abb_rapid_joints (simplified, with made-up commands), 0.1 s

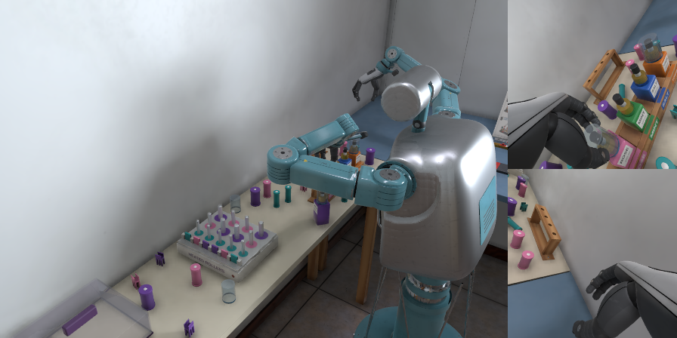R joints 104 77 -67 67 103 -82 -37, 535 -548 998, 0 0 -100, 89 46 0, 47, tips 15 16 124, 24 78 125, 6 77 125. L joints 107 20 -82 128 61 -92 83, 427 -10 942, 0 0 -100, -92 39 0, 35, tips 14 -22 125, 25 -71 125, 7 -72 125. Torso joints 190. Base. Camera -264 1300 1784, 53 -68 -50, -80 -60 -2
T_ROB_R: MoveAbsJ [103.6,76.9,-66.8,66.6,103.4,-81.5,-37.0], v10, fine, tool0;
T_ROB_R: g_MoveTo 46.7;
T_ROB_R: Set_thumb [15.3,15.9,123.9];
T_ROB_R: Set_index [24.0,77.8,125.3];
T_ROB_R: Set_middle [6.3,77.4,124.8];
T_ROB_L: MoveAbsJ [106.7,19.8,-81.6,127.6,61.3,-91.7,82.9], v10, fine, tool0;
T_ROB_L: g_MoveTo 34.8;
T_ROB_L: Set_thumb [13.9,-21.7,124.5];
T_ROB_L: Set_index [25.0,-70.6,125.3];
T_ROB_L: Set_middle [6.6,-72.4,124.9];
Set_torso [189.8];
Set_base [0.0,0.0,0.0];

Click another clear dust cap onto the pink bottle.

T_ROB_R: g_MoveTo 47.0;
T_ROB_R: Set_thumb [15.5,15.2,124.0];
T_ROB_R: Set_index [24.0,77.9,125.3];
T_ROB_R: Set_middle [6.2,78.2,124.8];
T_ROB_L: MoveAbsJ [110.7,20.1,-76.2,125.9,68.1,-94.0,80.4], v300, fine, tool0;
T_ROB_L: g_MoveTo 41.1;
T_ROB_L: Set_thumb [14.4,-16.2,124.5];
T_ROB_L: Set_index [24.5,-76.0,125.3];
T_ROB_L: Set_middle [6.6,-77.9,124.9];
